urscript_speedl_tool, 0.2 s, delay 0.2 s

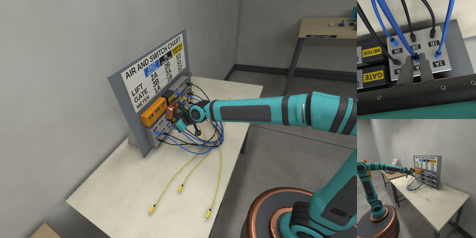R -112 611 650, -67 66 34, -46 -1 -89, 14. Camera 756, -9 65 75, 99 13 0

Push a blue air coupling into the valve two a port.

speedl(in_tool([-0.008, -0.002, 0.013, 0.00, 0.01, 0.00]), a=5)
rq_move(255)
